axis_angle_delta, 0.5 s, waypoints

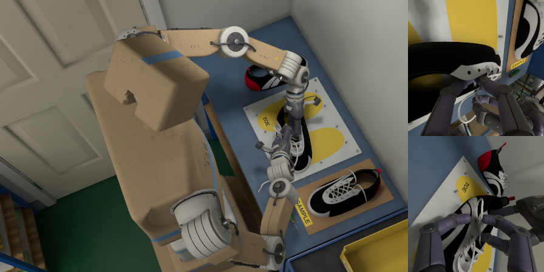R 381 65 71, 36 75 -55, 63 24 74, 17, tips 0 -17 130, 0 16 131. L 424 44 62, -21 -47 -86, -8 -86 49, 0, tips 0 3 146, 0 -7 147. Base. Camera 51 -580 1660, 5 43 -90, 92 -37 -12

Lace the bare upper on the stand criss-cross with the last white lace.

right position: -0.9 -1.6 1.2; rotation: 0.56 0.50 -0.66 3.1; gripper: 1.6; thumb: 0.0 0.0 0.0; index: 0.0 0.0 0.0
left position: 0.0 0.0 0.0; thumb: 0.0 -2.2 -1.3; index: 0.0 3.3 -2.1
base: 0.0 0.0 0.0
